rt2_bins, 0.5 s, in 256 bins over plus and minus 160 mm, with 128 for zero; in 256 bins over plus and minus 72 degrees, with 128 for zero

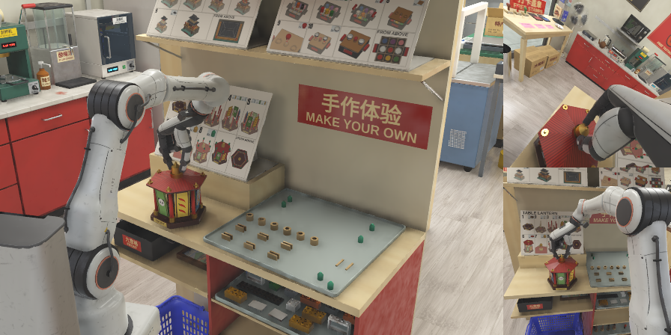R 633 7 180, -2 1 -100, 37 93 0, 13, tips 19 41 176, 22 86 178, 10 63 89, -14 60 80, -31 59 73. Base. Camera -814 -572 831, 90 21 -39, 22 -97 0

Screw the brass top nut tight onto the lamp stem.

0 128 127 127 127 128 59 255 128 128 128 128 128 128 128 128 128 128 128 128 128 128 128 128 128 128
